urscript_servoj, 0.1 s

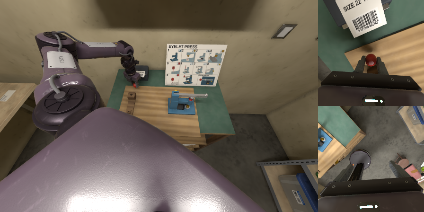R joints -12 138 29 112 -77 47 136, 416 -296 424, 0 0 -100, 0 -100 0, 110. L joints 82 78 -109 79 -63 4 -77, 410 541 66, 1 -1 -100, 20 -98 1, 32. Torso joints 851. Base. Head 40 59. Camera 107 46 686, 39 33 -86, 64 -77 0
servoj([-0.2069, 2.4169, 0.4998, 1.9567, -1.3410, 0.8150, 2.3694]) # right
rq_move(0) # right
servoj([1.4373, 1.3690, -1.8971, 1.3761, -1.1045, 0.0623, -1.3455]) # left
rq_move(180) # left
set_torso([0.851])
set_base([0.000, 0.000, 0.0000])
set_head([0.6976, 1.0368])

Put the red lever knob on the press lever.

servoj([-0.2088, 2.4170, 0.4986, 1.9544, -1.3400, 0.8145, 2.3677]) # right
servoj([1.4957, 1.3728, -1.8171, 1.4910, -1.2487, 0.0091, -1.0170]) # left
rq_move(191) # left
set_base([0.000, 0.000, -0.0002])
